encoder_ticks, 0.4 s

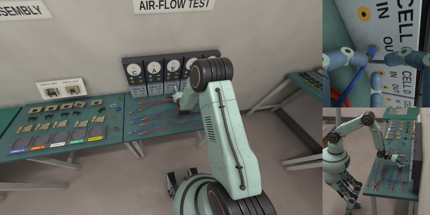R joints 1 47 113 6 -61 40, 638 -33 60, 94 -11 -32, 17 -68 72, 27, tips 0 -22 133, 19 11 132, -19 11 133. Torso joints 254. Base. Head -10 54. Camera 47 197 693, 58 -10 -81, -17 -98 0
2056,2586,3338,2121,1355,2501,27,0,-22,133,19,11,132,-19,11,133,254,0,0,2048,1934,2663

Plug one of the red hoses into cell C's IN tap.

2108,2476,3471,1941,1350,2597,27,0,-22,133,18,10,133,-20,11,133,254,0,0,2048,1933,2661
